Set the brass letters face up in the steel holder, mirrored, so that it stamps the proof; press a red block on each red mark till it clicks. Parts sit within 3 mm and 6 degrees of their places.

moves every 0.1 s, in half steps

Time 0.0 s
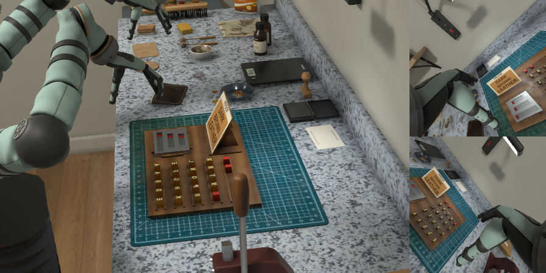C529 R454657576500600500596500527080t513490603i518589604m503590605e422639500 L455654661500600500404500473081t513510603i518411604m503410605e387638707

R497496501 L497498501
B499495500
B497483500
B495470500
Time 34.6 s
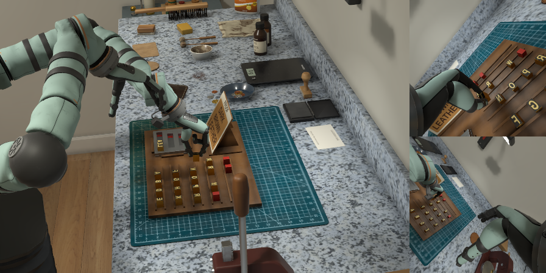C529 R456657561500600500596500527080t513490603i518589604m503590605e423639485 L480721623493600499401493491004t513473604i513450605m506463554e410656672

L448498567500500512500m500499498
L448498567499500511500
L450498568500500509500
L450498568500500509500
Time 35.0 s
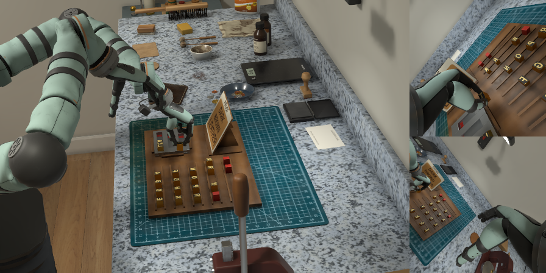C529 R456657561500600500596500527080t513490603i518589604m503590605e423639485 L469721638487599499401487491005t513473604i513450605m506462553e402654686

L448498567499498511500
L448498567499498511500
L450500568500500512500
L457502559
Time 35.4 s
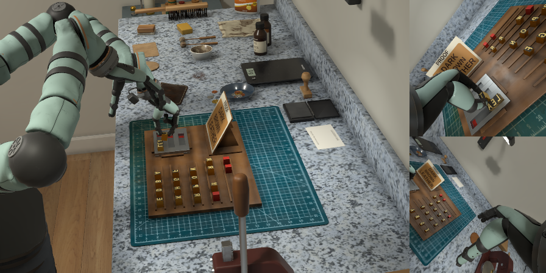C529 R456657561500600500596500527080t513490603i518589604m503590605e423639485 L459721652480598498402480490005t512473604i513450605m506462553e391653698

L468502540500500504500
L481500521
hold
hold
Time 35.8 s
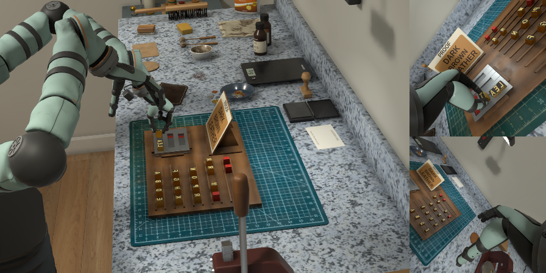C529 R456657561500600500596500527080t513490603i518589604m503590605e423639485 L456722656479598498403479491005t512473604i513450605m506462553e387654702

hold
hold
hold
L498498499
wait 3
L497508501501500498500
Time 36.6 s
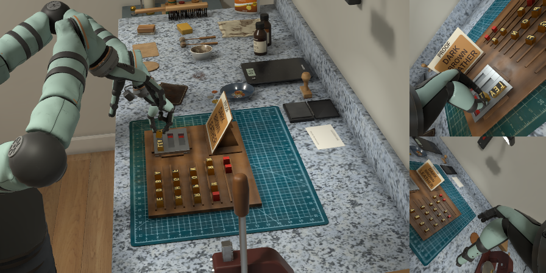C529 R456657561500600500596500527080t513490603i518589604m503590605e423639485 L456722656479598498403479490005t512473604i513450605m506462553e387654701

L496520500502500497500
L496520500500500496500
L498512499
L503504499
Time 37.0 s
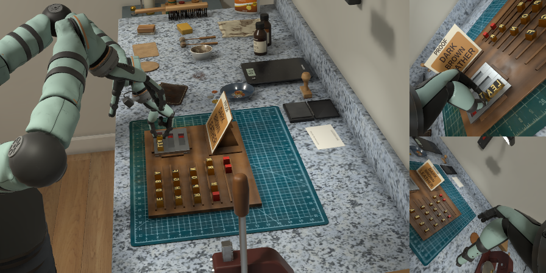C529 R456657561500600500596500527080t513490603i518589604m503590605e423639485 L456726656481598498402481490005t512473604i513450605m506462553e387656702

L503500499501500498500
L498500496501500489500
L493502496503500479500
L489504499503500474500
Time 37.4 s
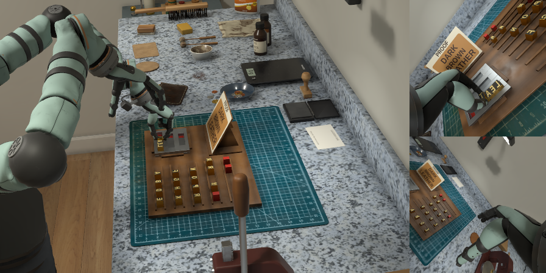C529 R456657561500600500596500527080t513490603i518589604m503590605e423639485 L456727656489599500401489490005t512473604i513450605m506462553e386657703

L489504499503500474500e486512513
L492504498501500482500e492504507
Le500504500
hold
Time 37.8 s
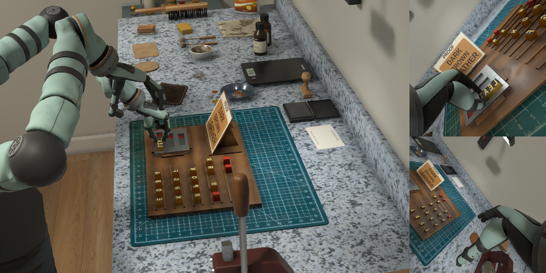C529 R456657561500600500596500527080t513490603i518589604m503590605e423639485 L455728656502600501401502490005t512473604i513450605m506462553e384658705

hold
Lt502490497i502509497
Lt501497499i501503499
Lt500501500i500499500
hold
Lt500502500i500499500
Lt500502500i500499500
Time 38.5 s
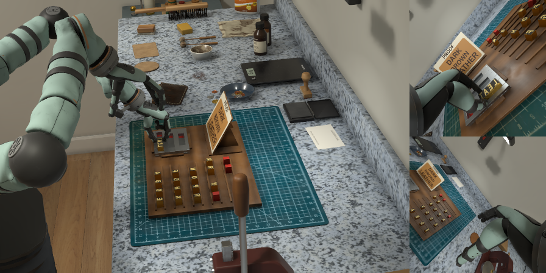C529 R456657561500600500596500527080t513490603i518589604m503590605e424639485 L455728655502600501401502490008t512475604i513448605m506462553e384658705

hold
hold
L498494499i499498500m500501502
L498486499m500501506
L498476499m500502506
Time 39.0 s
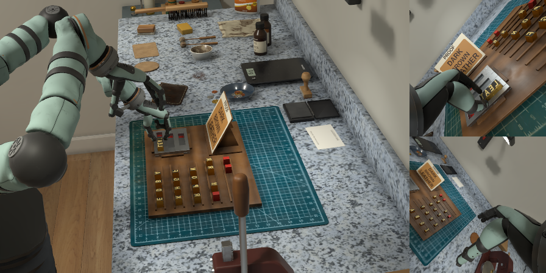C529 R456657561500600500596500527080t513490603i518589604m503590605e424639485 L455727655502600501401502490009t512476604i513445605m506463556e384658705

L499472490i500499500
L503474479m499500504
L511482453m499499503
L516492431499500502500m500499503
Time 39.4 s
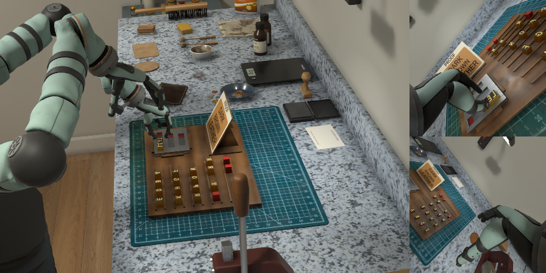C529 R455657562500600500596500527080t513490603i518589604m503590605e424639485 L457723648502600500401502490010t512476604i513445605m505464561e387655702

L519496419
L520496417
L518496416500500500500m500500501
L517496418e553498436
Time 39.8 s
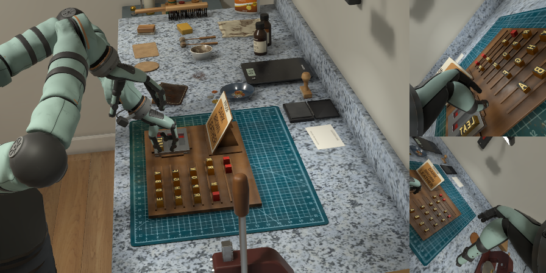C529 R456657561500600500596500527080t513490603i518589604m503590605e424639485 L462723629501600501401501490010t512476604i513445605m506464562e399655690

L517498418500500500500e547494433
L519496419
L519496419
L519498419
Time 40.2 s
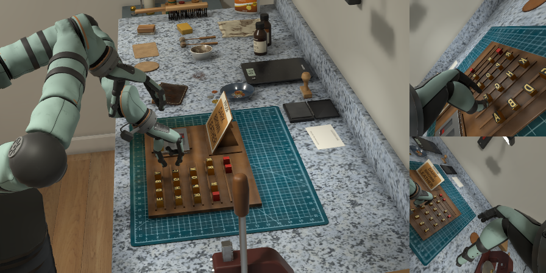C529 R456657561500600500596500527080t513490603i518589604m503590605e424639485 L466723611500600501401500490010t512476604i513445605m506464562e409655674

L518500420
L516502424497500501500
L511502444
L505502466
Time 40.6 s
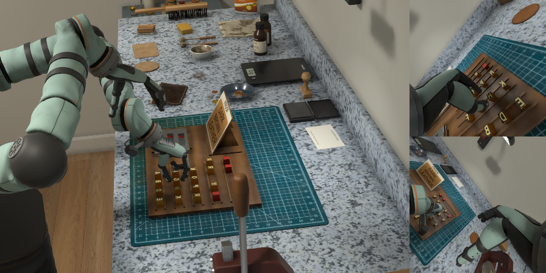C529 R456657561500600500596500527080t513490603i518589604m503590605e424639485 L469724596499600500401499490010t512476604i513445605m506464562e414657660

L501498487
hold
hold
hold
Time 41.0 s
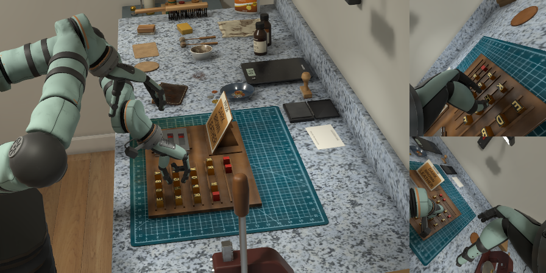C529 R456657561500600500596500527080t513490603i518589604m503590605e424639485 L469724595499600500401499490010t512476604i513445605m506464562e415657658

hold
L497498501
L497506501t500503500i500498500
L499522502500498500500
L499526502501496498500
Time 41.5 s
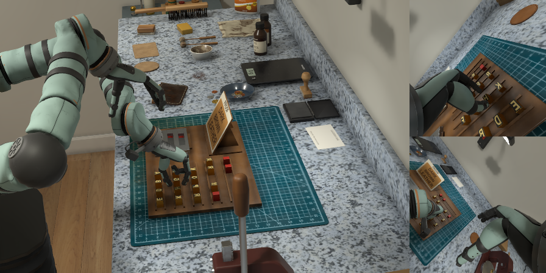C529 R456657561500600500596500527080t513490603i518589604m503590605e424639485 L470726595499600500401499489012t512478604i513443605m506464562e415659658

L497518501
L497508501500500500500
hold
hold
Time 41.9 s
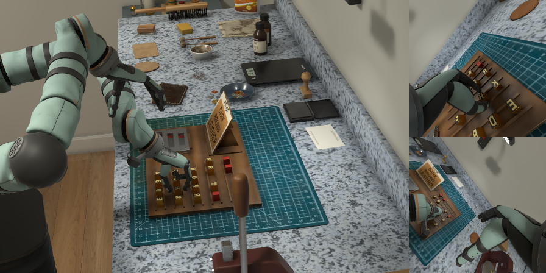C529 R456657561500600500596500527080t513490603i518589604m503590605e424639485 L470729595500600500401500488013t512479604i513443605m506463562e416661657

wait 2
Lt501498501i500503500
Lt501496500i500505500
Lt500495500i500505500
Lt500495500i500506500
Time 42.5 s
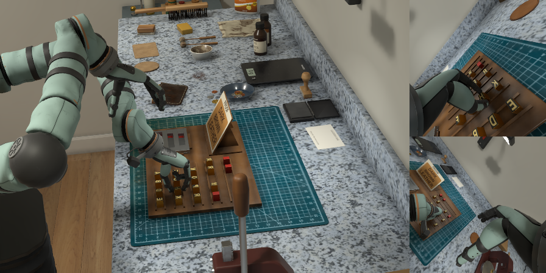C529 R456657561500600500596500527080t513490603i518589604m503590605e424639485 L470729595500600500401500488008t513476604i513447606m506464562e416661657

Lt500496500i501506500
Lt500498500i500504500
Lt501496499i501505498m500500499
Lt501490497i502510496m500500497
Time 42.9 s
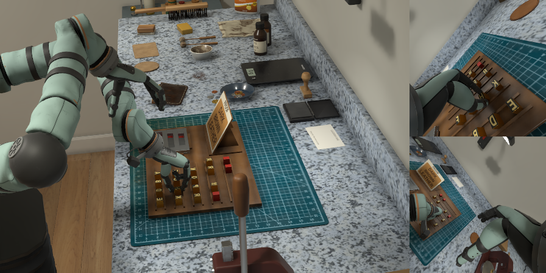C529 R456657561500600500596500527080t513490603i518589604m503590605e424639485 L470729595500600500401500488006t513475605i513450606m506463562e416661657

L497496501t501486495i502513494
L497482501i502512495m500500497
L496466502t501486496i502513496m500500497
L494462510499500502500i502513496
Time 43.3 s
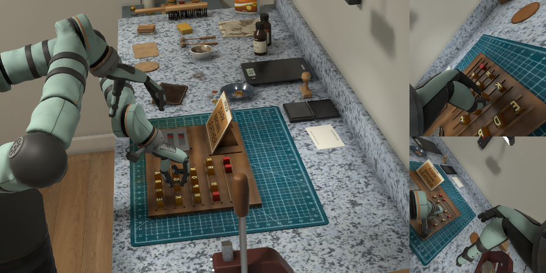C529 R456657561500600500596500527080t513490603i518589604m503590605e424639485 L470725596500600500401500488004t513473604i513450605m506463558e415659657

L492464523498500503500m500500497
L487476548499500506500
L483488571500500509500
L479494585500502509500m500500498
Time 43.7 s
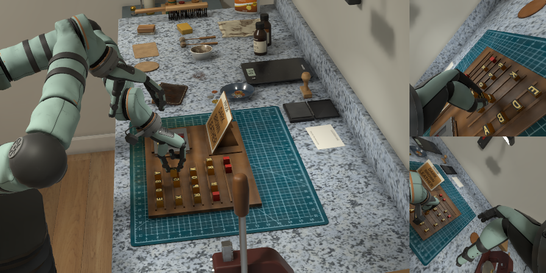C529 R456657561500600500596500527080t513490603i518589604m503590605e424639485 L467721607495600499401495489004t513473604i513450606m506463556e412655667

L478496591500502509500
L476498595500500509500
L476498595500500509500m500499498
L477498593500500509500e454494566
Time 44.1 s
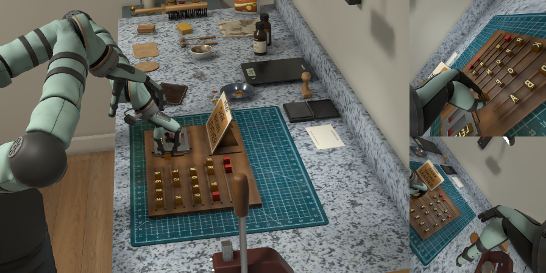C529 R456657561500600500596500527080t513490603i518589604m503590605e423639485 L463721628489599499401489489004t513473604i513450606m506463554e404655684

L477498593500500509500e452494560
L477496593500502509500e452502556
L477498593500502509500
L478498587500500509500
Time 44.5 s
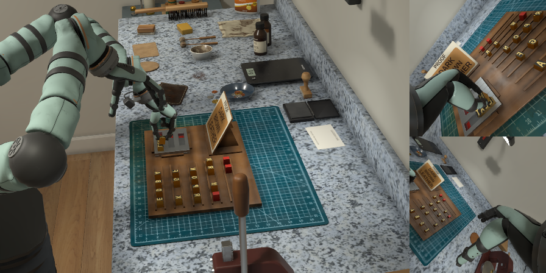C529 R456657561500600500596500527080t513490603i518589604m503590605e423639485 L458721648483598498402483491005t513473604i513450606m506462553e393655697

L479500578500500509500
L485500556
L492500535501500503500
L496498516
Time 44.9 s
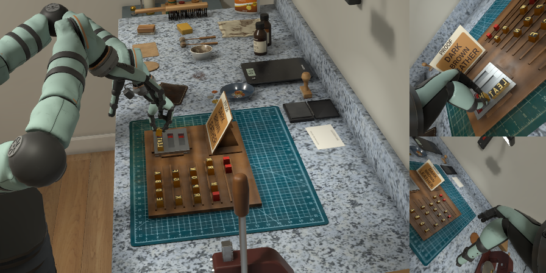C529 R456657562500600500596500527080t513490603i518589604m503590605e423639485 L456722659479598498403479491005t513473604i513450606m506462553e385656703

hold
hold
L497498501
L497500501
L497510498502500497500
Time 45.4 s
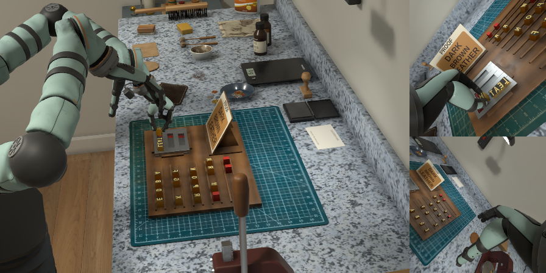C529 R456657561500600500596500527080t513490603i518589604m503590605e423639485 L456722659479598498403479491005t513473604i513450606m506462553e385656704

L497520498503498495500
L498518499
L498510499
L500504500
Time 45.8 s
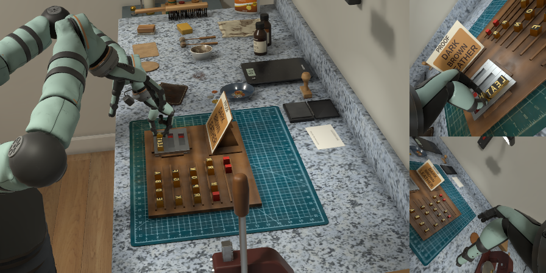C529 R456657561500600500596500527080t513490603i518589604m503590605e423639485 L456726659481598499402481489005t513473604i513450606m506462553e386658704

L503500499499500497500
L499500497501500489500
L493502496503500479500
L490506497503500474500
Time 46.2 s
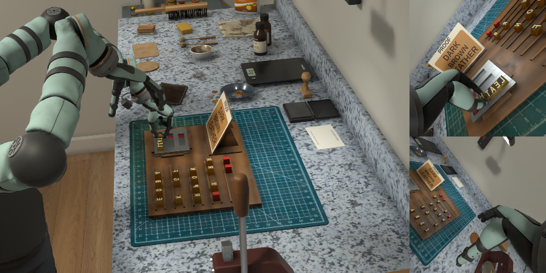C529 R456657561500600500596500527080t513490603i518589604m503590605e423639485 L456727659489599500401489489005t513473604i513450605m506462553e384659705

L489506499501500473500
L492502498501500482500
hold
hold
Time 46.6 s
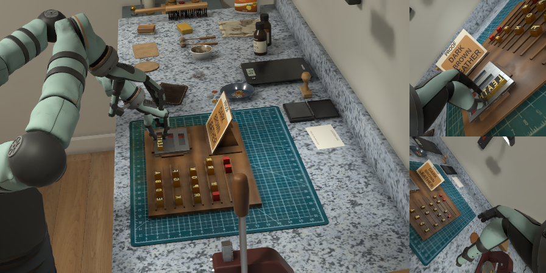C529 R456657562500600500596500527080t513490603i518589604m503590605e423639485 L455728658502600501401502489005t513473604i513450606m506462553e381661707

Lt501490497i502510497
Lt501497499i501504499
Lt500501500i500499500
Lt500501500
Lt500502500i499498500
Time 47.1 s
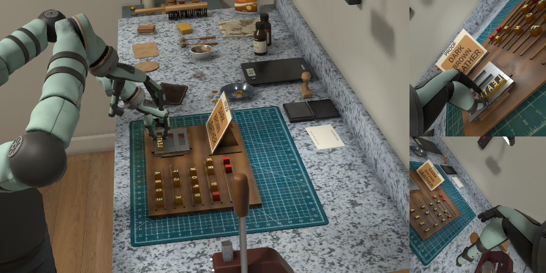C529 R456657561500600500596500527080t513490603i518589604m503590605e424639485 L455728658502600501401502489007t513475605i513448606m506462553e381661707

Lt500502500i499498500
Lt500503500i499497500
Li500497500
Lt500501500
Lm500500502
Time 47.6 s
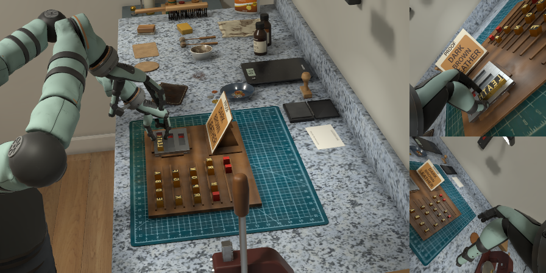C529 R456657561500600500596500527080t513490603i518589604m503590605e423639485 L455728658502600501401502489012t512478605i513445606m506462553e382662707

L498496499t500499500m500501505
L498486499m500501504
L498476499m500501506
L499472490
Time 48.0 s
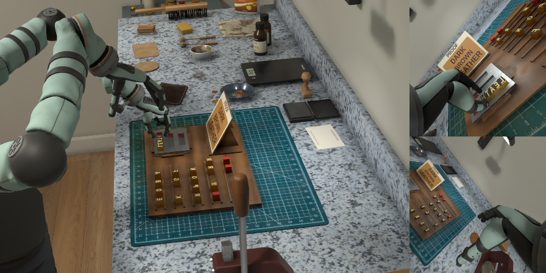C529 R456657561500600500596500527080t513490603i518589604m503590605e423639485 L455725658502600501401502489010t512477605i513444606m506464559e381660707

L499474477m499500504
L502482453
L504490429m500500502
L505496413m500500501e558492455
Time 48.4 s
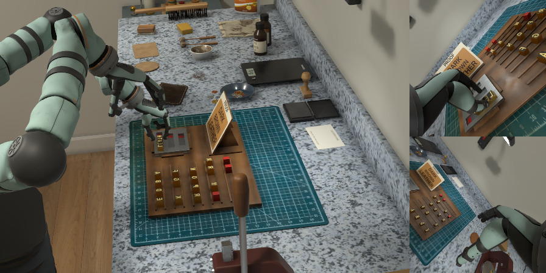C529 R456657562500600500596500527080t513490603i518589604m503590605e423639485 L456723646502600501401502489010t512477605i513444606m505464562e387659703

L505496411499502502500
L503496410
L503498410
L505498411
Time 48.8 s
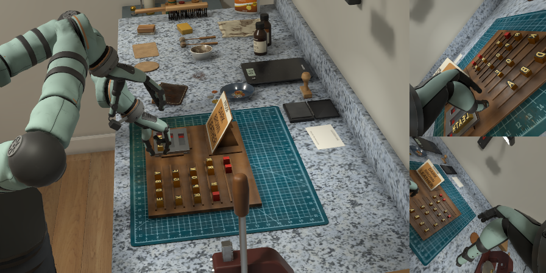C529 R456657561500600500596500527080t513490603i518589604m503590605e423639485 L457723626501600500401501490010t512477605i513444606m505464562e400657690

L505496411500500500500
L503496410
L503496410
L505496411
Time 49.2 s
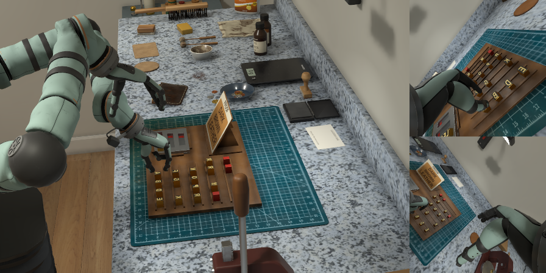C529 R456657561500600500596500527080t513490603i518589604m503590605e423639485 L458723606500600501401500490010t512477605i513444606m505464562e410657673

L505496411
L503500414
L502502423497500501500
L502502444
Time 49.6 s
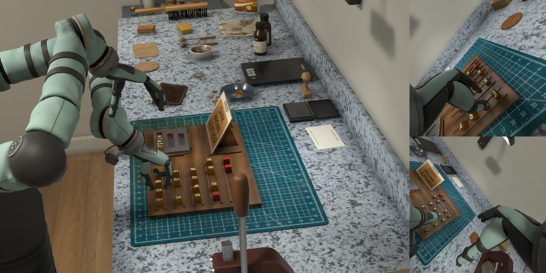C529 R456657561500600500596500527080t513490603i518589604m503590605e423639485 L459723588499600500401499490010t512477605i513444606m505464562e415658656

L499502465
L499500486
hold
L496496502
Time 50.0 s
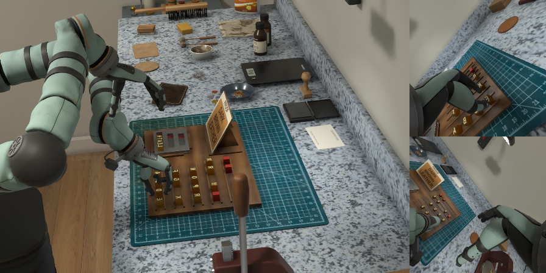C529 R456657561500600500596500527080t513490603i518589604m503590605e423639485 L460724584499600500401499490010t512477605i513444606m505464562e416659652

hold
hold
hold
L499512502500498500500t500502500i500498499
L499528502500496500500
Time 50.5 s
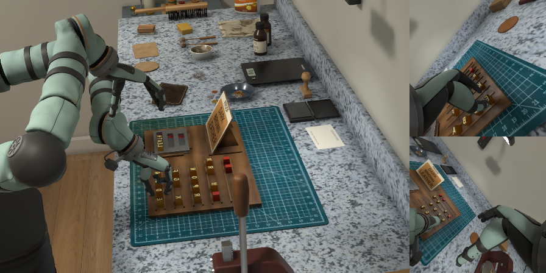C529 R456657561500600500596500527080t513490603i518589604m503590605e423639485 L460725584500600500401500489011t512477605i513444606m505464562e416660651

L497524501
L497512501i500499500
L496504502
hold
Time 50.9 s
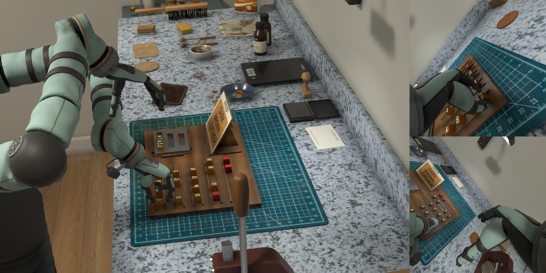C529 R456657561500600500596500527080t513490603i518589604m503590605e423639485 L460729584499600500401499488013t512479605i513442605m505464562e417662651

hold
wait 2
Lt501497500i500502500
Lt501495500i500504500
Lt500495500
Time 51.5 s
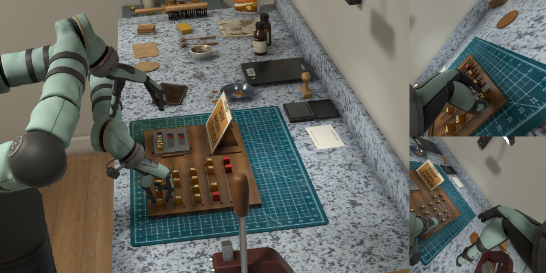C529 R456657561500600500596500527080t513490603i518589604m503590605e423639485 L459729584499600500401499488009t513476605i513445605m505464562e417662651

Lt500495500i500504500
Lt500496500i500504500
Lt500495500i500504500
Lt500498499i500502499
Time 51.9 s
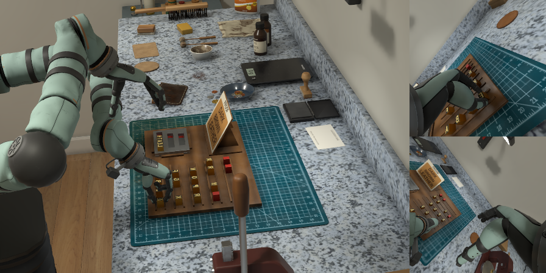C529 R456657561500600500596500527080t513490603i518589604m503590605e423639485 L459729584499600500401499488005t513473605i513447606m505464562e417662651

Lt501493498i501506498m500500499
Lt501488496i502511496m500500497
Lt501486495i502512496
L497494501i502512496m500500497
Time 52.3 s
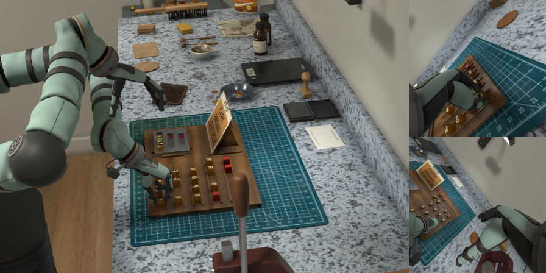C529 R456657561500600500596500527080t513490603i518589604m503590605e423639485 L459729584499600500401499488003t513471604i513448605m505463560e417662651

L497480501m500500497
L498466503i502513496
L499462511m500500497
L496466523501500503500
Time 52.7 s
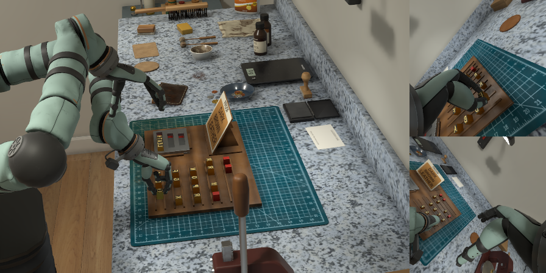C529 R456657561500600500596500527080t513490603i518589604m503590605e423639485 L460723586499600500401499488003t513471604i514448605m505463556e416659652

L493476549499500506500
L493488572499500506500m500500498
L493494590499502506500
L492496599500502509500
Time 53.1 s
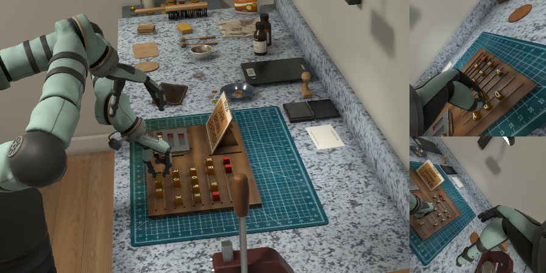C529 R456657561500600500596500527080t513490603i518589604m503590605e423639485 L459721602495600499401494489003t513471604i514448605m505463554e413657666

L492498599500500509500m500499498
L490498598501500507500
L490496598501500507500
L492496599500500509500
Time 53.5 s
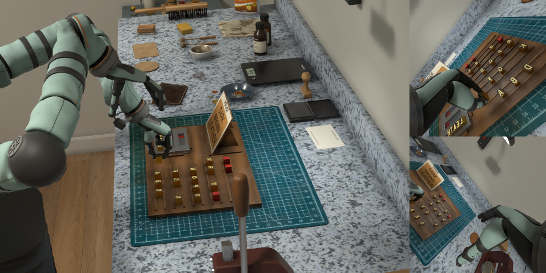C529 R456657561500600500596500527080t513490603i518589604m503590605e423639485 L457721624489599499401489489003t513471604i514448605m505462553e404657684

L492498599500500509500
L492498599501500507500
L492498599501502507500
L491498596500502509500
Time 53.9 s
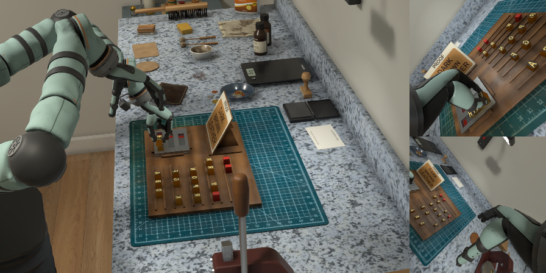C529 R456657561500600500596500527080t513490603i518589604m503590605e423639485 L456721646483599498402483490003t513471604i514448605m505462553e393659698

L493498590501500507500
L494500579499500506500t502488496
L495500557
L497500537
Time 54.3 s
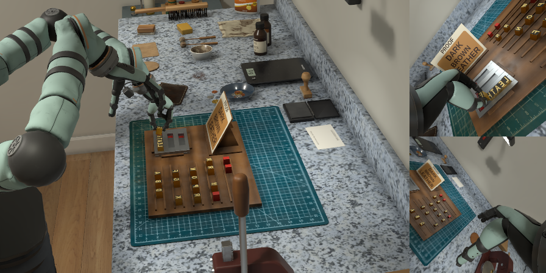C529 R456657562500600500596500527080t513490603i518589604m503590605e423639485 L455722661479598497403479491003t513471604i514448605m505462553e384660705

L497498517502500501500
hold
hold
hold
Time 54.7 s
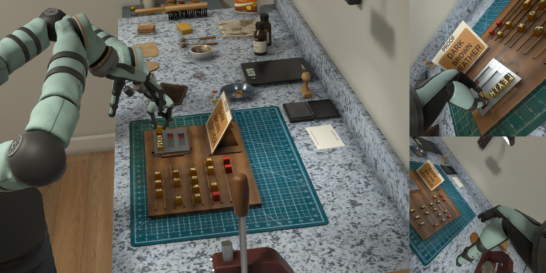C529 R456657561500600500596500527080t513490603i518589604m503590605e423639485 L455722662479598498403479491003t513471604i514448605m505462553e383660706

hold
L496510500501496494500
L493520501503494490500e498508503
L494518499502496492500e499502502
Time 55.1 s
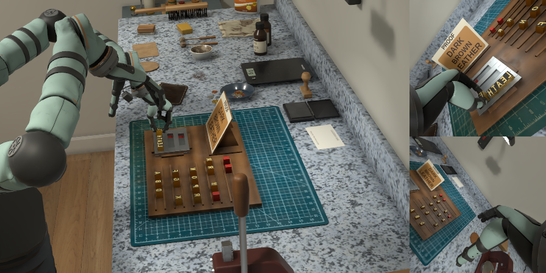C529 R456657561500600500596500527080t513490603i518589604m503590605e423639485 L455725663483599499402483488003t513471604i514448605m505462553e382661707

L497510498e503504499
L501502498
L503500499501500498500
L498500499501500489500
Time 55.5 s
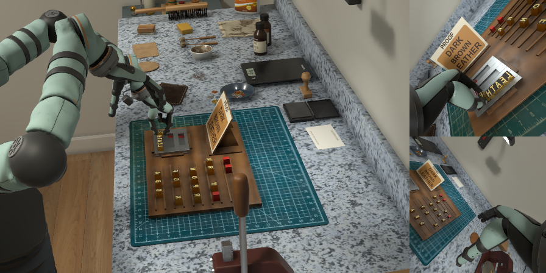C529 R456657561500600500596500527080t513490603i518589604m503590605e423639485 L455727662486599499402486487004t513472604i514448605m505462553e383662706

L493504496502500480500
L490506497503500474500
L490506497503500474500
L492502498501500482500
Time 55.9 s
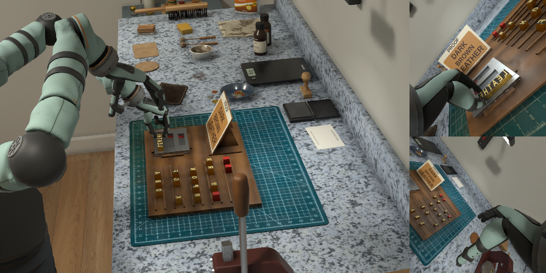C529 R456657561500600500596500527080t513490603i518589604m503590605e423639485 L454728662503600501401503487004t513472604i514448605m505462553e379664709

hold
hold
hold
Lt501494498i500506498
Lt501500500i500501500
